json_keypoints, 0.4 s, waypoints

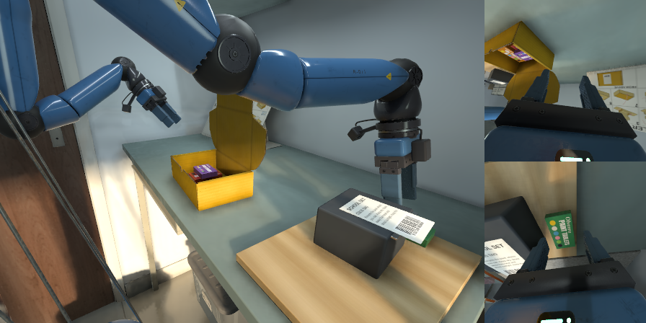R 673 -395 77, 3 -24 -97, 99 14 0, 68. L 413 237 155, 54 -39 -74, 59 81 0, 60. Base. Camera 198 -580 298, 49 80 -34, 86 -52 1
{"right": {"points": [669.3, -365.8, 193.7, 629.7, -400.8, 77.3, 716.6, -388.3, 77.1]}, "left": {"points": [347.6, 284.1, 243.9, 436.0, 268.9, 154.9, 389.1, 204.6, 154.8]}, "base": [0.0, 0.0, 0.000]}

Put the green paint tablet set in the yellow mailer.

{"right": {"points": [669.6, -377.1, 153.3, 629.9, -411.7, 36.9, 717.0, -399.9, 36.9]}, "left": {"points": [347.4, 283.9, 244.1, 435.9, 268.7, 155.1, 389.0, 204.4, 154.9]}}
